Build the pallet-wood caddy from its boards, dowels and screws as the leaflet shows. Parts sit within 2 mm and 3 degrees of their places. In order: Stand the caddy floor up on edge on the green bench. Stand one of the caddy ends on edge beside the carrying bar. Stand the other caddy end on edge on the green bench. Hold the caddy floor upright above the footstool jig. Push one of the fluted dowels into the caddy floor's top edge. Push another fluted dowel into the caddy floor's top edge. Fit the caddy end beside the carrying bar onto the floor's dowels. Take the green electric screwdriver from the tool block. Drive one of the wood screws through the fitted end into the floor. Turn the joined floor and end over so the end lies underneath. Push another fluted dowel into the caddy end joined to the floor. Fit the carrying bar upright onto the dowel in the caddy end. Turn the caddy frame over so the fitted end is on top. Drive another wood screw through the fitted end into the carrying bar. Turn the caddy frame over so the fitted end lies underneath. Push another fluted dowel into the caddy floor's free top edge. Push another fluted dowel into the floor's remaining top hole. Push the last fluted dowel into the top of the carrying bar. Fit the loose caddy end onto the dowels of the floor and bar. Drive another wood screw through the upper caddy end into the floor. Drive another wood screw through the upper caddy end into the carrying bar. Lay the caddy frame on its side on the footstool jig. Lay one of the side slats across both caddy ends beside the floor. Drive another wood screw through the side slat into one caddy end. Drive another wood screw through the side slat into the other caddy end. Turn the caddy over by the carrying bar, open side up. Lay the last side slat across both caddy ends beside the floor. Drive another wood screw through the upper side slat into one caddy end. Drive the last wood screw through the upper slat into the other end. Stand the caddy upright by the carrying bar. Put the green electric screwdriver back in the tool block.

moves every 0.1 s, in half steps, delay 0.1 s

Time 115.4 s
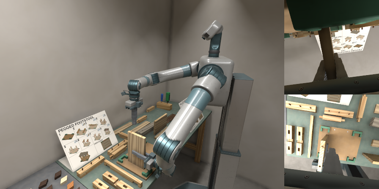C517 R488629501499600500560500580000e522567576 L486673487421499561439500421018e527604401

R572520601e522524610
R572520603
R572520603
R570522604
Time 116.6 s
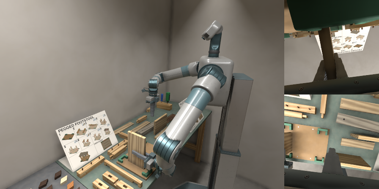C517 R523639554500600500560501580000e544576633 L486673487421498561439500421018e527604401

R570520602
R570520602
R570520602
R570520602500502500520e608488583
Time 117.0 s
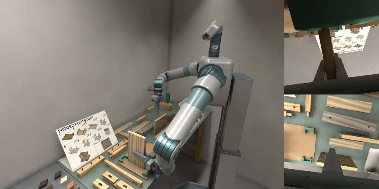C517 R534643571500600500560500580000e560577650 L486673487421498561439500420018e527604401

R570520602e614480582
R570520602
R570520602
R570520602
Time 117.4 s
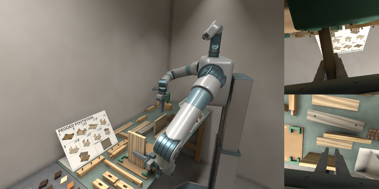C517 R546647589499600500561501580020e579574664 L486673487420498561439500420018e527604401

R570518602
R569518600
R569520600
R567520600
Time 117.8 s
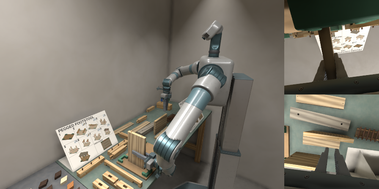C517 R559650609500600499560501580020e609567676 L486673487420498561439500420018e527604401

R570520602
R570518602
R570518602
R567518600
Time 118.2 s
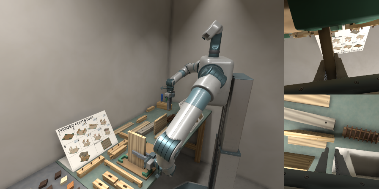C517 R569654625500600499561501580020e626561679 L486673487420498560440499420018e527604401

R567520600
R567520600
R569518600
R569518600
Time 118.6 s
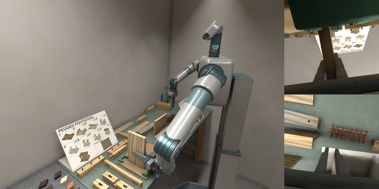C517 R581657642500600499561501580020e645551679 L486673487420499560440499420018e527604401

R569518600
R569518600
R567518600
R567518600e544472486
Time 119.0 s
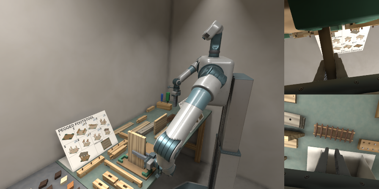C517 R593661660500600499561501580020e657543677 L486673487420499560440499420018e527604401

R569518600502500499500e540480487
R567518600
R569518600
R569520600
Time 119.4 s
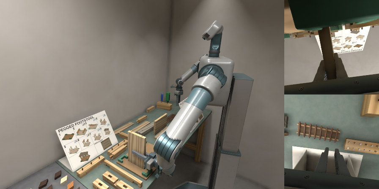C517 R605665680500600499560501580020e665537674 L486673488420499560440500420018e527604401

R569518600
R567518599
R569518600
R567518600
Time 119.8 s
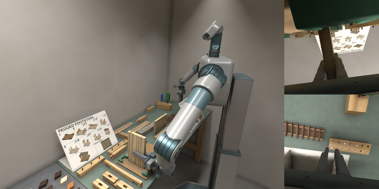C517 R617669698500600499561501580020e666536674 L486673488420499560440499420018e527604401

R569518600
R567518599
R565520595
R562524590
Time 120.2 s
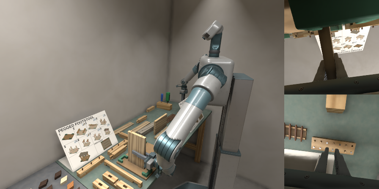C517 R629672715500600499561501579020e664539675 L486673488420499560440499420018e527604401

R549536570
R534546548
R518546524
R507538510
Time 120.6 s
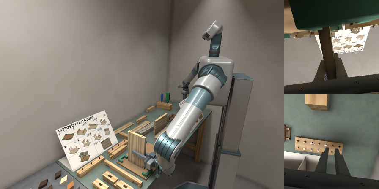C517 R635679725500600499561501580020e658544676 L486673488420499560440499420018e527604401

R504522501
hold
hold
hold
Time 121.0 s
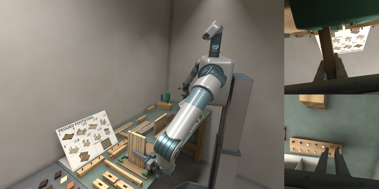C517 R636683726500600499561500580020e655548677 L486673488420499561439500420018e527604401

R499498498
hold
R499502498
R499510496
R500522494
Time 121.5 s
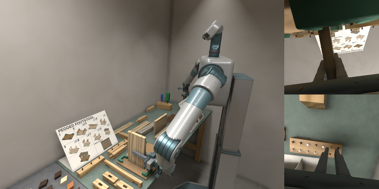C517 R635683726500600500561500580020e655548677 L486673488420499561439499420018e527604401

R500532494
R501538496502500499500
R499538496
R499532496
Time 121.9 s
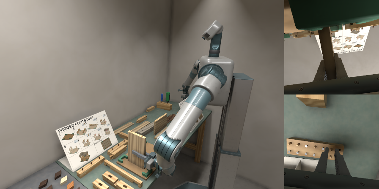C517 R635690725500600500560500580020e650554678 L486673488420499561439500420018e527604401

R501522497
R501514497
hold
hold
